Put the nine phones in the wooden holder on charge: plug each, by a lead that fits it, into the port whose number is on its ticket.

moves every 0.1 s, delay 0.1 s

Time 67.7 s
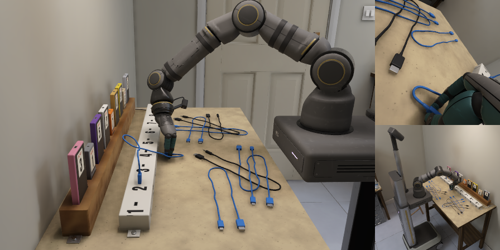C519 R487605484495600499524500403000t513532603i514547605m505537556e543511506

R501497502501501499500t501509497i502489496m500500498
R507486507502506498500t501512496i502487495m500500498
R512478513504514497500m500500498
R515478520508523498500m500501498
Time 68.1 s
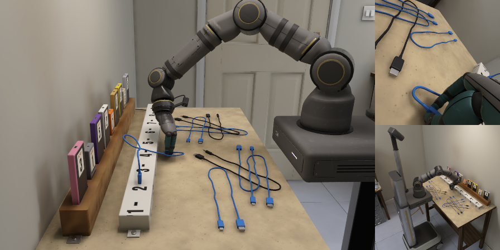C519 R488603485496600500521501402000t513532603i514547605m506537554e544510506

R515485524512531499500i502487495
R512492525514535501500
R508496523514536502500
R505498520513536503500e518476483
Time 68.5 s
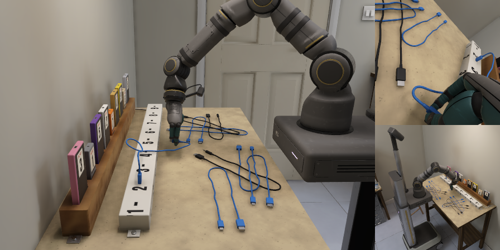C519 R493598493499599514486514402000t513532603i514547605m506538553e552498504

R503499518512537503500
R502499517510537504500
R501499517508538504500
R501499517506538504500
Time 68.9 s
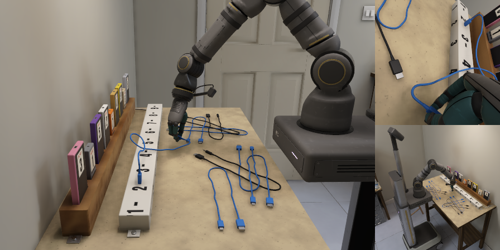C519 R494598500504596527446525419000t513532603i514547605m506538553e558491499

R501500517504538505500
R501500516501538506500
R501500516499538507500
R502499516497538508500
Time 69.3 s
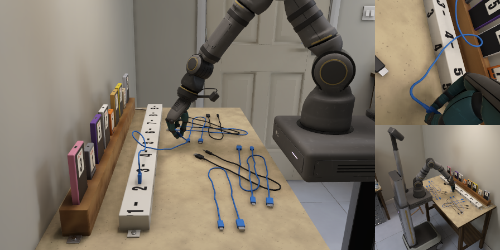C519 R495597505511596527415523452000t513532603i514547605m506538553e561488495

R502499516496537509500
R502499516494536510500
R502500516492535511500
R503500515491534512500
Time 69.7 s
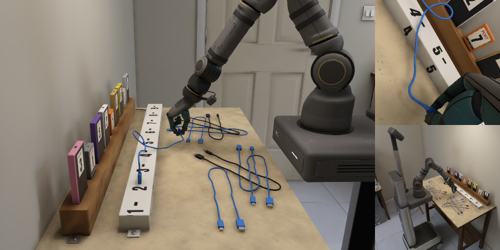C519 R495597511509599514401510496000t513532603i514547605m506538553e564487499

R503499513491531512500
R501498509494521509500
hold
hold
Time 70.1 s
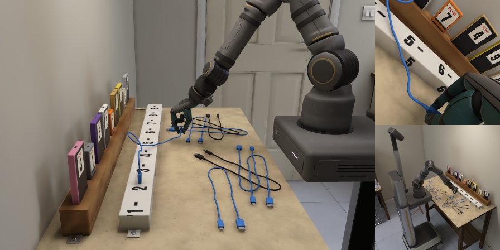C519 R496597514502600505403501523000t513532603i514547605m506538553e568488508

hold
hold
hold
hold
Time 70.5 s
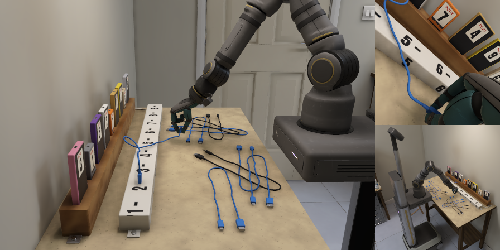C519 R496597514501600505403500524000t513532603i514547605m506538553e569488509

R501501487500501500500
R501502473500502500500
R502504464500503500500
R502507464
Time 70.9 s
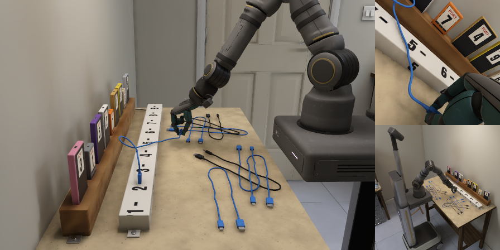C519 R496598509501600505403500525000t513532603i514547605m506538553e568488508

R502512472
R501516481e487511507
R500517489e488513511
R500515495e490512511
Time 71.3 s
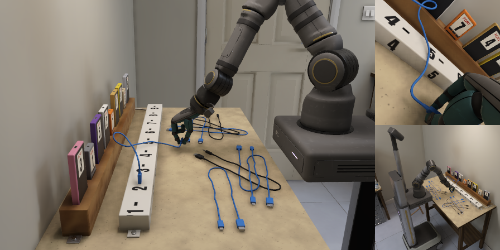C519 R497602500501600505404500527000t513532603i514547605m506538553e564489506

Re494508507
Rt503512496i503486494
R500501500
hold
